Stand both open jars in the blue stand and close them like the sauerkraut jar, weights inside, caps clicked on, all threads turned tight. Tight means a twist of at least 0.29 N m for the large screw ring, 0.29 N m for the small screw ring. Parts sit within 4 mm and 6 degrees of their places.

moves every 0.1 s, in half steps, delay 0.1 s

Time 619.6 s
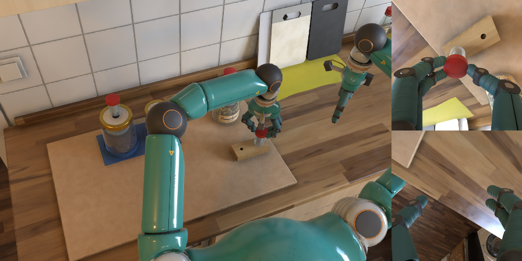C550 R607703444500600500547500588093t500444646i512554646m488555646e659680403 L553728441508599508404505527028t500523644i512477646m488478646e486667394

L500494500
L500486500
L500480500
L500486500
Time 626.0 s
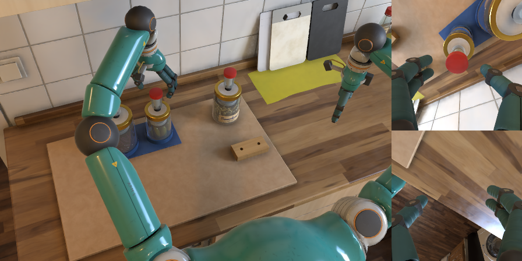C550 R607703445500600500547500589093t500444646i512554646m488555646e659680403 L475695451508600506405506530085t500551646i512450647m488450647e451663381

L567466433494500506500
L572476426494500506500
L571484428494500506500
L559490441496500505500
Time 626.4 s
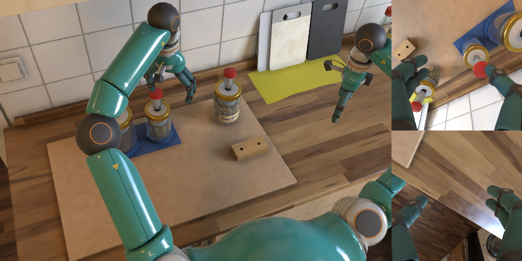C550 R607703444500600500547500589093t500444646i512554646m488555646e659680403 L491688435502600501405501530090t500554646i512447647m488447646e452657376

L541494458497500503500
L522496478
hold
hold
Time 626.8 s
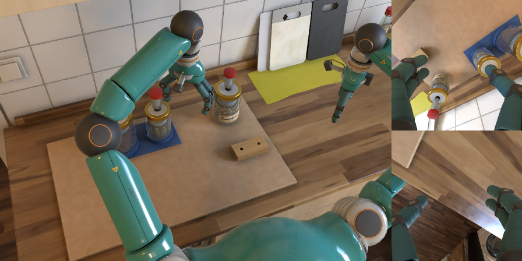C550 R607703444500600500547500589093t500444646i512554646m488555646e659680403 L497687429500600500405500530090t500554646i512447647m488447646e453655374

hold
hold
hold
hold
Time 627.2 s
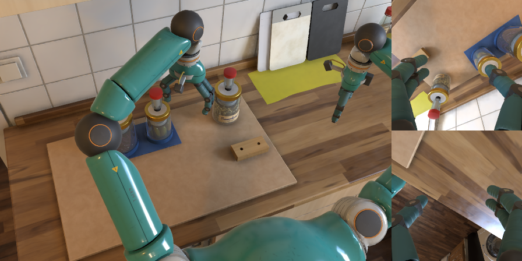C550 R607703444500600500547500589093t500444646i512554646m488555646e659680403 L497687429500600500405500530090t500554646i512447647m488447646e453655374

hold
hold
hold
hold
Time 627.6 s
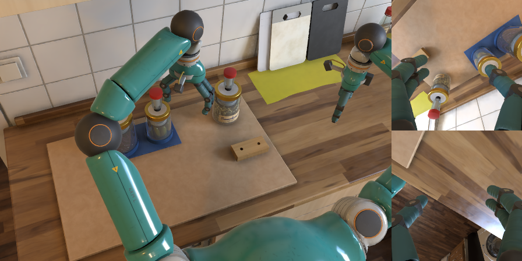C550 R607703444500600500547500589093t500444646i512554646m488555646e659680403 L497687429500600500405500530090t500554646i512447647m488447646e453655374

hold
hold
hold
hold
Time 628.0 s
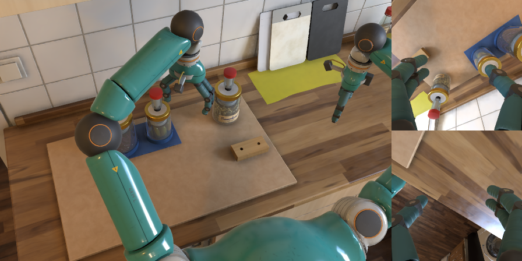C550 R607703444500600500547500589093t500444646i512554646m488555646e659680403 L497687429500600500405500530090t500554646i512447647m488447646e453655374

done
